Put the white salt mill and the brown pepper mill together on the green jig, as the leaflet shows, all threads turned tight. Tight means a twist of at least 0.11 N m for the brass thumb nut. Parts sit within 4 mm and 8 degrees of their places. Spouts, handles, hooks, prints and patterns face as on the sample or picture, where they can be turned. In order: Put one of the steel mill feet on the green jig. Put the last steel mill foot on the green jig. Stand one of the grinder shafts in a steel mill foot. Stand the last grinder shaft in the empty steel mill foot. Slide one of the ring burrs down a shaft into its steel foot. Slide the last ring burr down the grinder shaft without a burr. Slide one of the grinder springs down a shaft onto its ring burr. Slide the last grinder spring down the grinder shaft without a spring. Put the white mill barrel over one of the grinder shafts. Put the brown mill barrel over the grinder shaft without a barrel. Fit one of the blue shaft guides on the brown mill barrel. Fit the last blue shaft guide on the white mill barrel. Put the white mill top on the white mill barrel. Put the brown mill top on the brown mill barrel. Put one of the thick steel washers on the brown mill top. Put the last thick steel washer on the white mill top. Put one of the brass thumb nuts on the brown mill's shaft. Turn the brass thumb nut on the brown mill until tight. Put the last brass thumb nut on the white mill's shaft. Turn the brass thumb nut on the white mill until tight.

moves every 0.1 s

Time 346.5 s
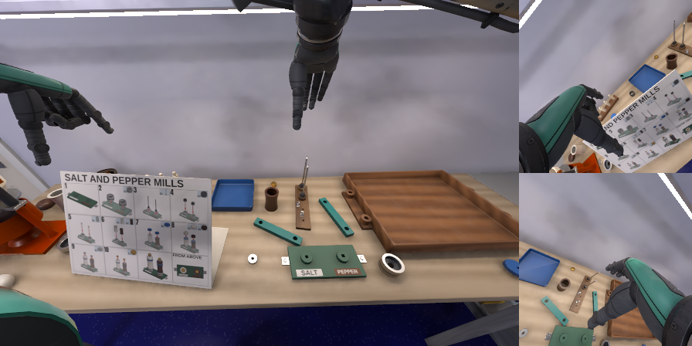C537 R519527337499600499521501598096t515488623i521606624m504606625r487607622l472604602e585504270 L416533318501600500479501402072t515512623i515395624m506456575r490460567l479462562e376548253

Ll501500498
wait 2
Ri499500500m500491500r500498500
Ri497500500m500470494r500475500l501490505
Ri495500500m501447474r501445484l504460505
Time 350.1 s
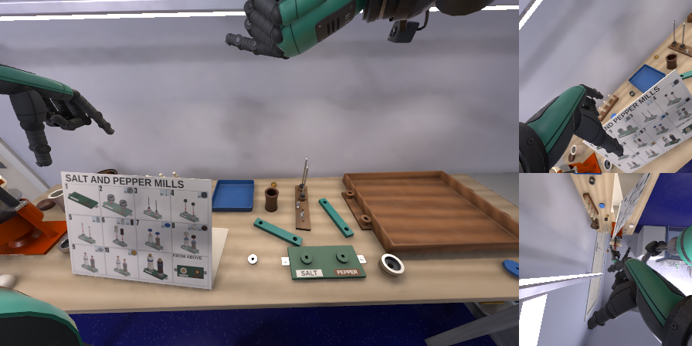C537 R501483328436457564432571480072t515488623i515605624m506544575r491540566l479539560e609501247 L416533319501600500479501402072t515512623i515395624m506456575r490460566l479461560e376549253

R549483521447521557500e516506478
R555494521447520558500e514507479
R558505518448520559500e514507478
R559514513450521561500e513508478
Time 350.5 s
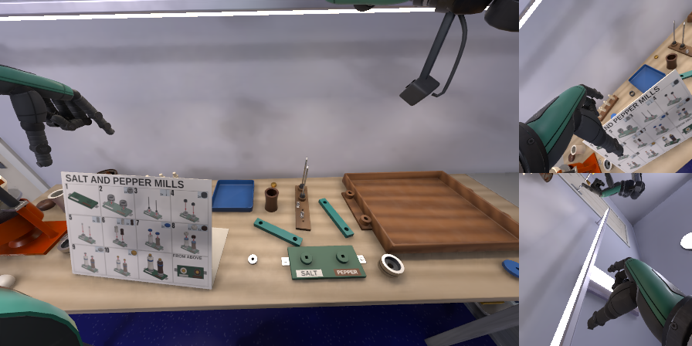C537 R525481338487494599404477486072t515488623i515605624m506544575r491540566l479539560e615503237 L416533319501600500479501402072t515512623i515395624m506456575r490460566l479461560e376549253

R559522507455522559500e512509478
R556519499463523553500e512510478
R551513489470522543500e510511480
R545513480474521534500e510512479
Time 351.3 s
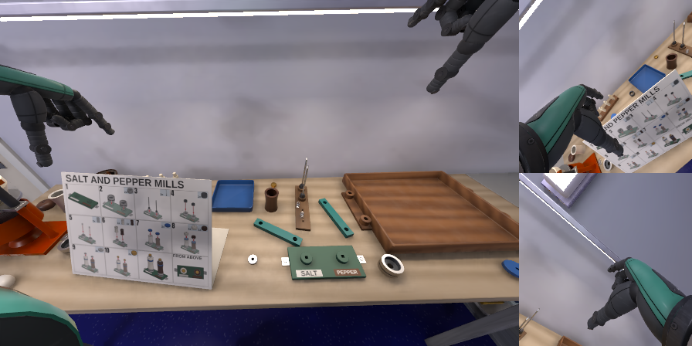C537 R564502325496577564495436576072t515488623i515605624m506544575r491540566l479539560e624513219 L416533319501600500479501402072t515512623i515395624m506456575r490460566l479461560e376549253

R513526460475509515500e504510485
R508524459477508513500e504510486
R505522459478506511500
R503520461480504509500
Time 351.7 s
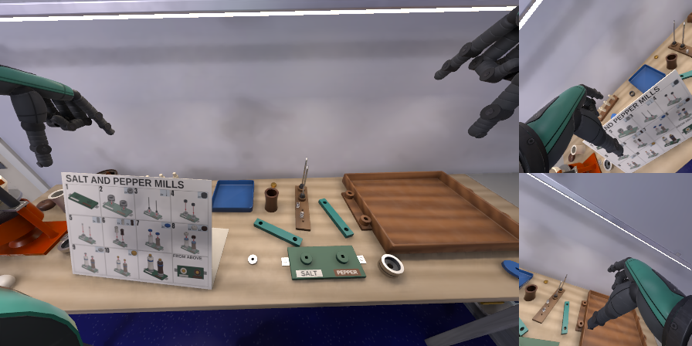C537 R567513308486591539514462592072t515488623i515605624m506544575r491540566l479539560e625518213 L416533319501600500479501402072t515512623i515395624m506456575r490460566l479461560e376549253

R501517463482503507500
R501513467484502505500
R500510472486501504500
R500508476489500503500
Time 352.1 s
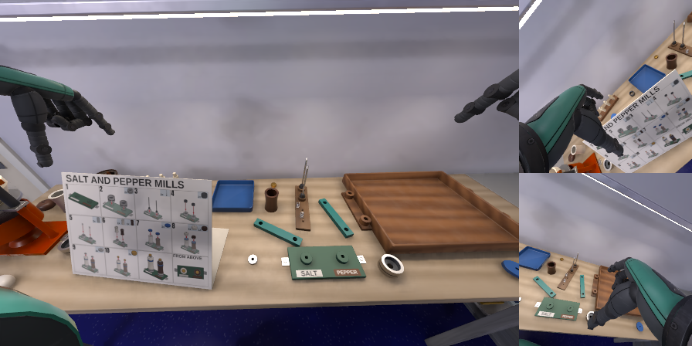C537 R568521291476596514521491597072t515488623i515605624m506544575r491540566l479539560e626521208 L416534319501600500479501402072t515512623i515395624m506456575r490460566l479461560e376549253

R500506482492500502500
R500504487494500501500
R499501493
R500500498
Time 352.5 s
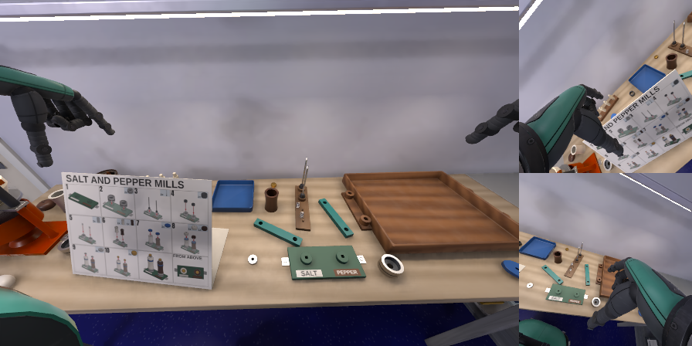C537 R567523284475597506522500598072t515488623i515605624m506544575r491540566l479539560e626522207 L416534319501600500479501402072t515512623i515395624m506456575r490460566l479461560e376549253

hold
hold
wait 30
R506511507499505500500t500503501i500492502 L485505500500497499500t500497501i500508502
R513523515499510499500t500508502i500486502 L469510500500494498500t500492502i500514502
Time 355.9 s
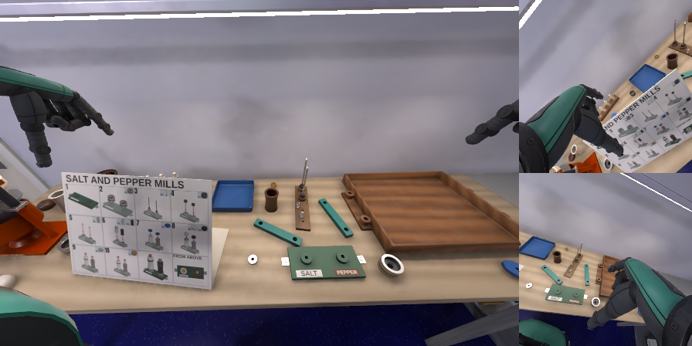C537 R568523285475597506522500597072t515488623i515605624m506544574r491540566l479539560e626523207 L416534319501600500479501402072t515512623i515395624m506456575r490460566l479461560e376550252

R518534521499514499500t500511501i500484501 L457514500499491497500t500489501i500516501e503524487
R521539525500517499500t500512501 L450516500500490497500t500488501e502519480
R523542526500518498500t500510500i500497500 L446518499500489497500t500490500i500503500e501515476
R521543526499518498500t500501500i500497500 L446517498500489497500t500499500i500503500e501512478
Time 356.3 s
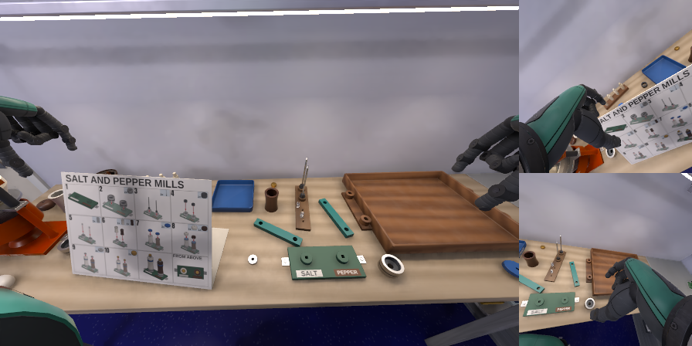C537 R576538295477597510543501590051t515501625i515588625m506544575r491540566l479539560e627526207 L397540318506600501492501400050t515499625i515412625m506456575r490460566l479461560e378559245

R517545525499519498500t500505500i500491500m500500498r500500498l500501498 L446518499500489497500t500495500i500509500m500500498r500500498l500499498e503512485
R513546524499519498500t500502500i500499500m500499500r499500500l500501500 L446520500500489497500t500498500i500501500m500501500r501500500l500499500e504512488
R509549518500517498500 L450526500500489497500r500500501e505513488
R507553511500515499500t500502500m500500501r500500501l500500501 L457534499500490498500t500498500m500500501r500500501l500500501
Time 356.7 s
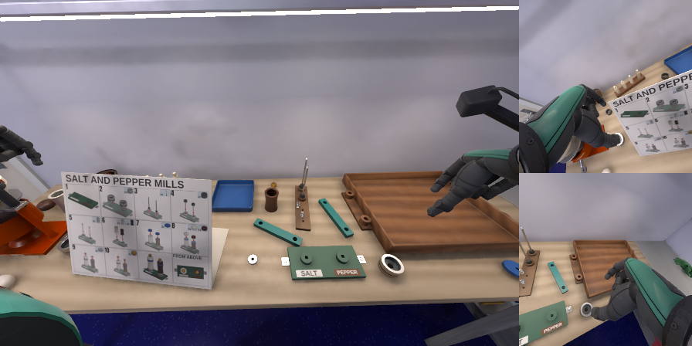C537 R584560306483598513567502574045t515505625i515585626m506543574r490540566l479539559e627526213 L372551318512599502511500401044t515495625i515415626m506457574r490460566l479461560e379564239

R505554503500515499500 L467543499500493499500
R503554496500516499500 L476550500500495499500
R502554490499517498500 L480553500501496499500
R502553486499518498500e498504518 L482553500501497500500
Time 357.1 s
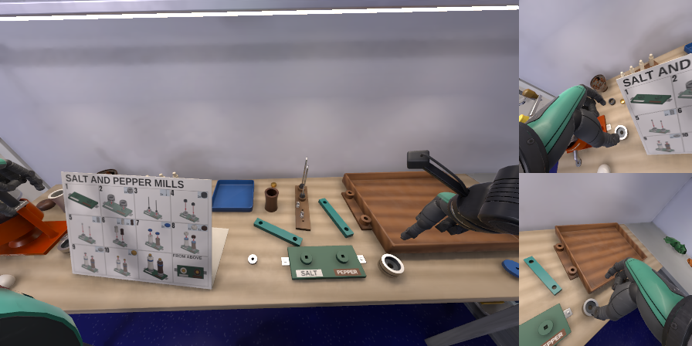C537 R585584305488598516583501556044t515507625i515587626m506544574r490540566l479539560e627530219 L360571318514599503519500402044t515494625i515413626m506456574r490460566l479461560e384574233

R501552484499519499500e497505520 L483553500500497500500
R501549484499519499500 L482554499500496499500
R501542486499516499500 L482554499500496499500
R501530490500511499500 L483551499500496499500e510510492
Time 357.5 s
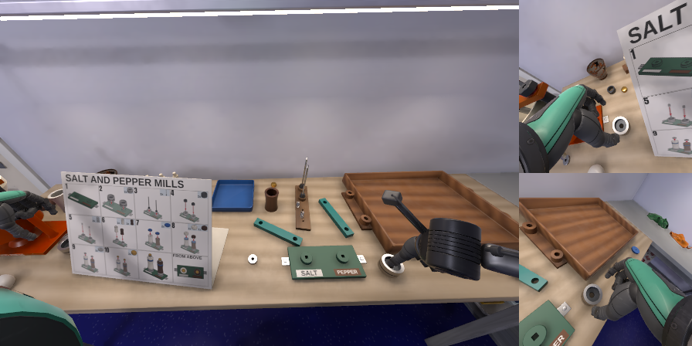C537 R586604299494598516595501532044t515507625i515587626m506544574r490540566l479539560e625533227 L353594318516599504524500403044t515493625i515413626m506456574r490460566l479461560e390581228

R500516495500506499500 L486542499
R500505498 L489531499501498500500
L494517500
hold
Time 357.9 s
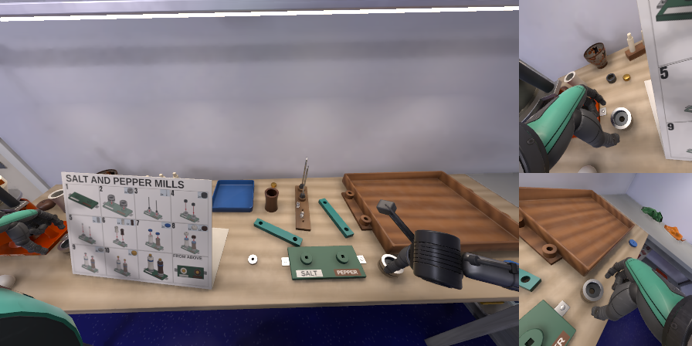C537 R586609298496598517596500527044t515507625i515587626m506544574r490540566l479539560e625535230 L349608317517599504527500404044t515493625i515413626m506456574r490460566l479461560e392584227

hold
hold
hold
R499505505 L506506501
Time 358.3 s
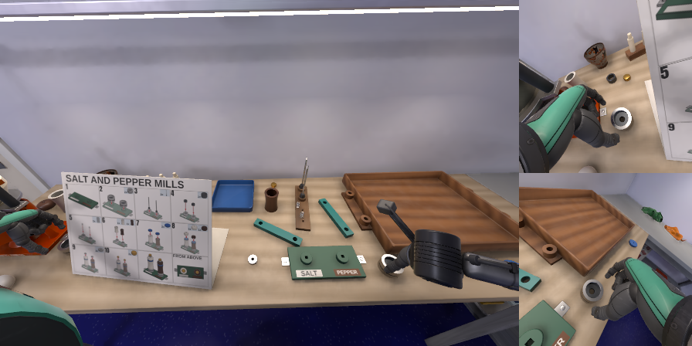C537 R586609298496598517596500527044t515507625i515587626m506544574r490540566l479539560e625535230 L348608318516599505527500404044t515493625i515413626m506456574r490460566l479461560e392584227

R499511509 L511512502
R500513509 L512516503500499499500
R500513507 L509515503
R499512503500500501500 L505514501
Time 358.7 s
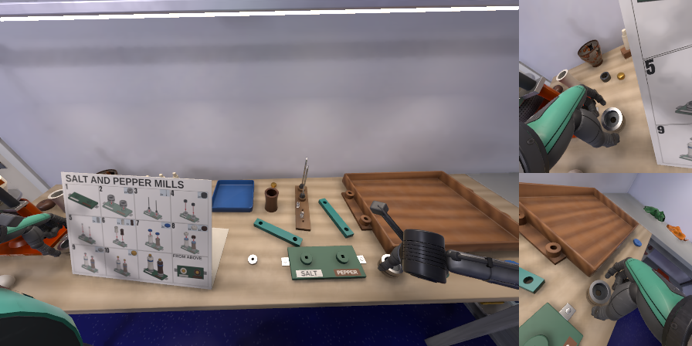C537 R586614301496599517596500527044t515507625i515587626m506544574r490540566l479539560e623536234 L353614319517598505528500404044t515493625i515413626m506456574r490460566l479461560e395586226

R499511500 L502512500
R500506499 L500507500
L500503500
L500500500
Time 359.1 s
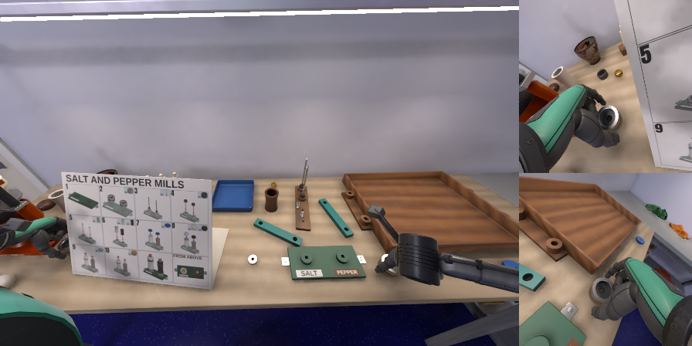C537 R586617301495598517596500527044t515507625i515587626m506544574r490540566l479539560e623537235 L354618319517598505528500404044t515493625i515413626m506456574r490460566l479461560e396587226

Ri500498500 Li500502500
R500500500t500503500i500496500 Lt500497500i500504500
Ri500496500 Li500504500
Ri500495500 Li500505500
Rt500502500i500495500 Lt500498500i500505500
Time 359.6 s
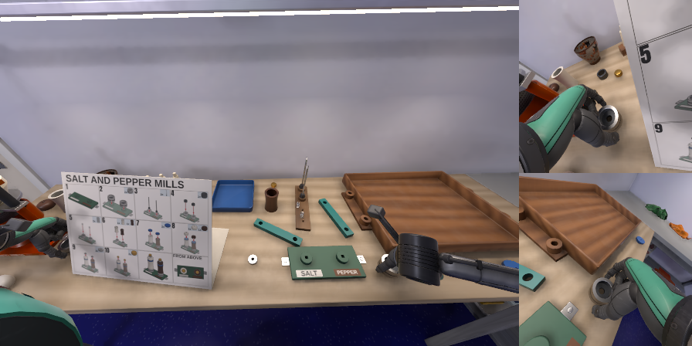C537 R586617301495598517596501527039t515509625i515582626m506544574r490540566l479539560e623537235 L354618319517598505528500404039t515491625i515418626m506456574r490460566l479461560e396587225

Rt500502500i500495500 Lt500498500i500505500
Ri500495500 Lt500498500i500505500
Rt500503500i500495500 Lt500497500i500505500
Ri500495500 Li500505500
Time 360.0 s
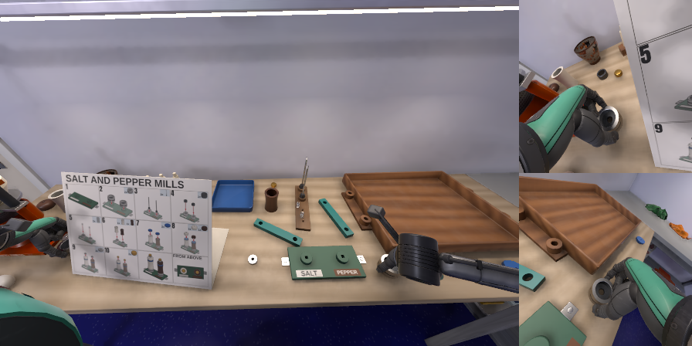C537 R586617301495598517596501527034t515511625i515576626m506544574r490540566l479539560e623537235 L354618319517598505528500404034t515489625i515424626m506456574r490460566l479461560e396587225

Rt500504500i500494500 Lt500496500i500506500
Rt500499500i500499500 Lt500498499i500503499
Rt500505499i500494499m500500499r500500499l500500499 Lt500492499i501508498m500500498r500500498l500500498
Rt500512498i501488497m500500497r500500497l500500497 Lt501485498i502514497m500500497r500500497
Rt501517498i502484497l501500497 Lt501484498i502515497m500500497r500500497l501500497
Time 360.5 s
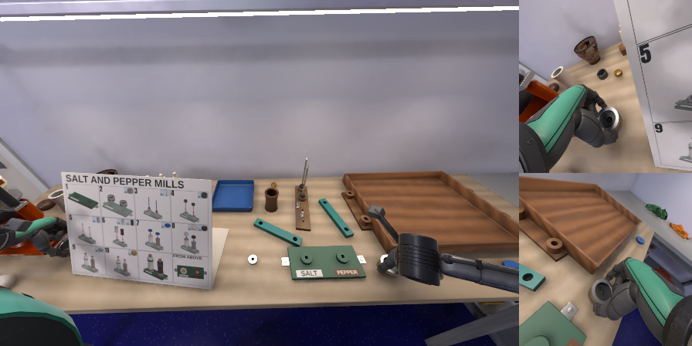C537 R586617301495598517596501527030t515513624i515573625m506544572r490540564l478539558e623537235 L354618319517598505528500404031t515487624i516427625m506456572r490460564l478461558e396587225

Ri502485497m500500497r500500497 Lt501483498i501516497m500500497r500500497
Rt501518498i502483497m500500497r500500497l501501498 Lt501483498i501516497m500500497r500500497l501499497
Ri502483496m500500497l501500498 Lm500500497r500500497
Rm500500497r500500497l500500498 Lm500500497r500500497l500500498
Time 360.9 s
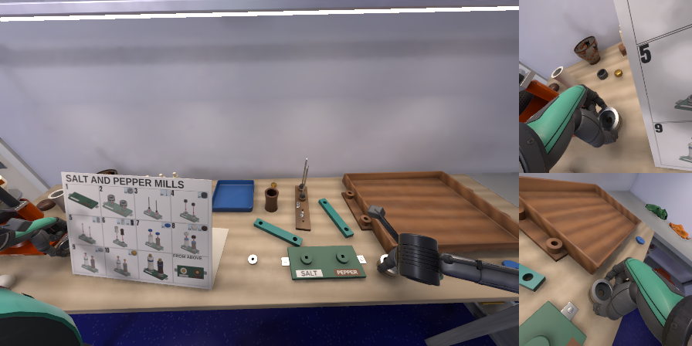C537 R586617301495598517596500527030t515514625i515572626m506544569r490540561l479540556e623537235 L354618319517598505528500404030t515487624i515427625m506456569r490460561l479460555e396587225

Rm500500497r500500497l500500498 Lm500500497r500500497l500500498
R500498500500499500500 L500497500
R501489500500497500500m500500497r500501497l500501498 L501485500m500500497r500499498l500499498
R503480499500495500500 L503470500500501500500
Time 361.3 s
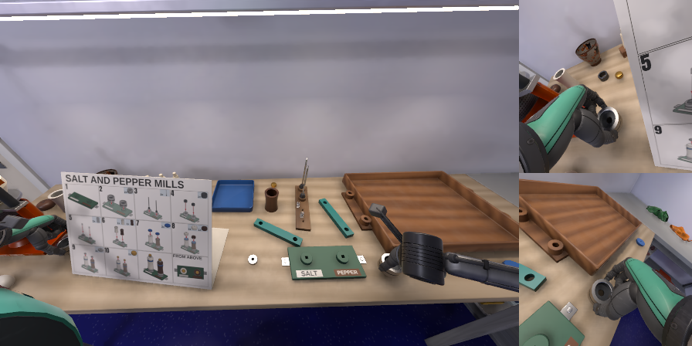C537 R586614301494598516595500530030t515513625i515572625m506544565r491541558l479540553e624537234 L354614319517598505528500404030t515487624i515427625m506456565r490459558l479459552e396587225

R506475497500490500500 L505456500
R509476496500484500500m500501498r499501499l500501499 L507447500500502500500m500499498r499499499l500499499
R510480496500482500500 L508444499
R509486496500482500500 L509444499499502500500
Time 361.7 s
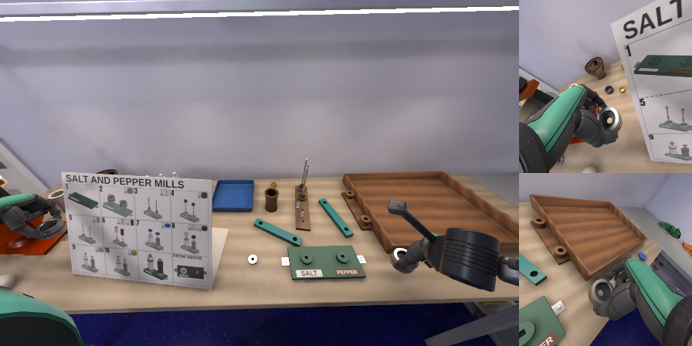C537 R589605300491599515586501551030t515513625i515572625m506545563r490542557l478542552e627535220 L356592319517598505526500403031t515487624i515427625m506455563r490458557l478458551e391582228

R508490496500481500500r500502499l500500499 L509445500499502500500r500499499l500500499
R509490496500481500500 L509445501500503500500
R509490496500482500500 L514446500500504500500
R509490496500482500500 L521448499500505500500
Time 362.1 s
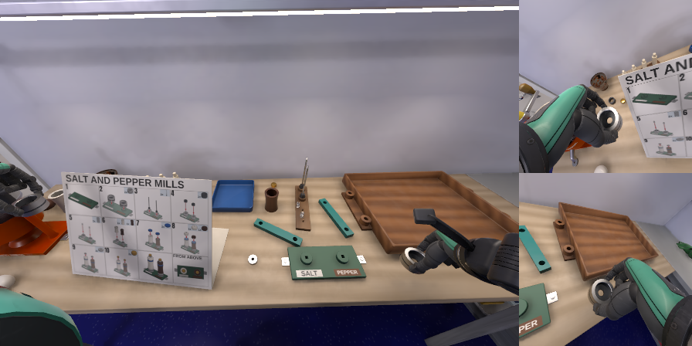C537 R593602298488599512572500570030t515513625i515572625m506545563r490543556l478541551e627536205 L360572319517599504522500402031t515487624i515427625m506455563r490458556l478458551e385574233

R509491496500481500500 L530454498500507499500e489482511
R510491496500481500500 L538462498500510499500e491484509
R509490495500482500500e494508474 L546473498499512500500e494489506
R509490496500482500500 L552483498499514500500e495490500
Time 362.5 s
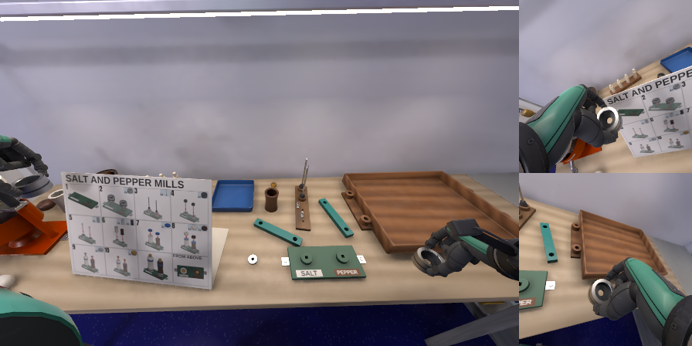C537 R597597296485599508547500588030t515513625i515572625m506545563r490543556l478541551e625538192 L379554318517599501506500400031t515487624i515427625m506455563r490458556l478458551e381568237

R509490496500481500500 L555488498500515499500e495491499
R509491496500482500500 L555490497500514499500e497494503
R507492497500485500500 L555490497500514499500e497493508
R505493498500489500500 L555489498500514499500
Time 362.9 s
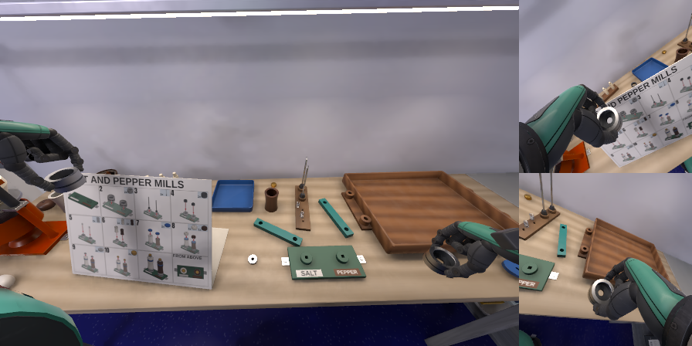C537 R600593295483599504525500597030t515513625i515572625m506545563r490543556l478541551e623540186 L402550316516599497485500401031t515487624i515427625m506455563r490458556l478458551e379564239

R503497499500494500500 L555490498499515499500
L555489497500515499500
L555489497500514499500
L555489498500514499500
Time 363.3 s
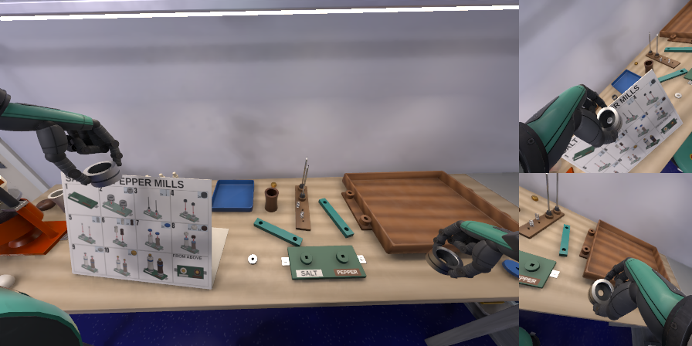C537 R600593295483599504521500598030t515513625i515572625m506545563r490543556l478541551e622540186 L425545315515599493465499406031t515487624i515427625m506455563r490458556l478458551e377557245

L555489498500514499500
L553489498500514499500
L544491498500511498500
L533494498500508498500
